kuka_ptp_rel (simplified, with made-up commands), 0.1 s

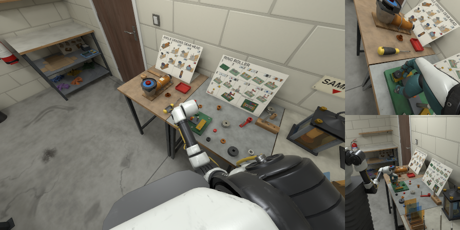R joints 10 3 96 -9 -71 19, 501 -276 52, 1 0 -100, 95 -31 0, 34, tips 15 23 124, 25 77 126, 6 67 124, -10 40 66, -21 39 59. Torso joints 456. Base. Head -22 52. Camera 63 -31 701, 57 -23 -79, -38 -93 0

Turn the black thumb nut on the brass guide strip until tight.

PTP_REL {A1 1.31, A2 -2.70, A3 -1.73, A4 -2.69, A5 0.41, A6 -0.14}
GRIP(28.8)
SET_index({index_x 0.0, index_y -1.5, index_z -0.1})
SET_middle({middle_x 0.0, middle_y 4.0, middle_z 1.1})
SET_base({forward -0.3, left -0.2, turn_left -0.05})
